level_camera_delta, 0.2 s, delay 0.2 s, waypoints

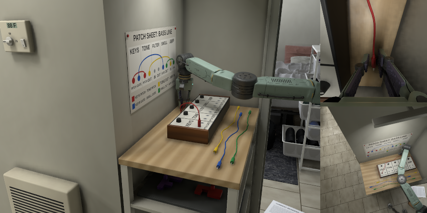R 117 464 1401, -2 99 10, -96 -4 28, 21. Base. Camera 484, -1 32 95, 100 3 0

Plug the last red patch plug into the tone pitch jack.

R500502500499501500479 B500500500
